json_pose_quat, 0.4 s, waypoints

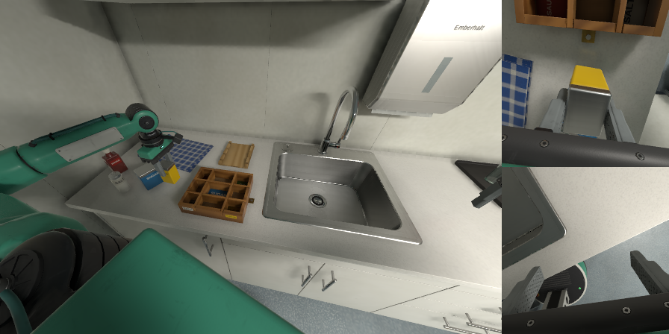R 611 -387 217, 0 0 -100, 0 -100 0, 110. L 377 550 121, 1 0 -100, -97 -22 -1, 42. Base. Camera 126 42 557, 64 36 -68, 49 -87 0
{"right": {"position": [0.611, -0.387, 0.217], "rotation": [0.000, 1.000, 0.000, -0.001], "gripper": 0.110}, "left": {"position": [0.377, 0.550, 0.121], "rotation": [0.003, -0.782, 0.623, -0.003], "gripper": 0.042}, "base": [0.000, 0.000, 0.000]}

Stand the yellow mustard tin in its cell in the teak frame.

{"right": {"position": [0.611, -0.388, 0.217], "rotation": [-0.001, 1.000, 0.000, -0.002]}, "left": {"position": [0.389, 0.402, 0.139], "rotation": [0.003, -0.796, 0.605, -0.001], "gripper": 0.032}}
